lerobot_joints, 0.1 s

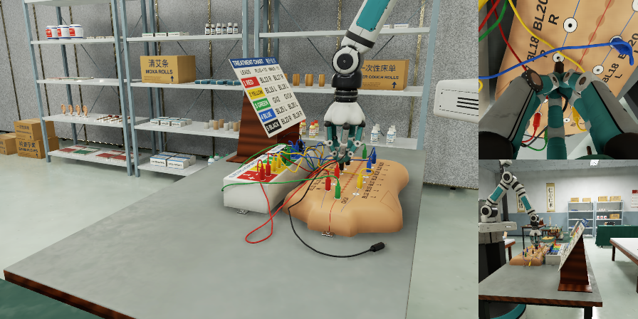R joints -45 32 122 0 26 -144, 363 310 115, 0 0 -100, -99 -17 0, 1, tips 0 -5 145, 7 2 146, 1 10 147, -10 5 151, -9 -4 147. Torso joints 767. Base. Camera -521 894 395, 92 -30 -27, -31 -95 -1
{"j1.pos": -45.5, "j2.pos": 31.7, "j3.pos": 122.3, "j4.pos": 0.3, "j5.pos": 25.8, "j6.pos": -144.3, "grip.pos": 1, "thumb_x.pos": 0.0, "thumb_y.pos": -4.9, "thumb_z.pos": 145.2, "index_x.pos": 7.2, "index_y.pos": 1.8, "index_z.pos": 145.8, "middle_x.pos": 1.3, "middle_y.pos": 10.0, "middle_z.pos": 147.2, "ring_x.pos": -9.8, "ring_y.pos": 5.5, "ring_z.pos": 150.9, "little_x.pos": -8.9, "little_y.pos": -4.2, "little_z.pos": 147.4, "t1.pos": 766.6, "forward.pos": 0.0, "left.pos": 0.0, "turn_left.pos": 0.0}

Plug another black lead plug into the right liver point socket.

{"j1.pos": -45.4, "j2.pos": 32.4, "j3.pos": 122.2, "j4.pos": 0.3, "j5.pos": 25.1, "j6.pos": -144.4, "grip.pos": 16, "thumb_x.pos": 0.0, "thumb_y.pos": 13.3, "thumb_z.pos": 132.1, "index_x.pos": -20.7, "index_y.pos": 6.8, "index_z.pos": 123.8, "middle_x.pos": -12.7, "middle_y.pos": -16.4, "middle_z.pos": 123.2, "ring_x.pos": 16.7, "ring_y.pos": -22.5, "ring_z.pos": 123.3, "little_x.pos": 20.5, "little_y.pos": 7.1, "little_z.pos": 123.7, "t1.pos": 766.6, "forward.pos": -0.1, "left.pos": 0.2, "turn_left.pos": 0.0}
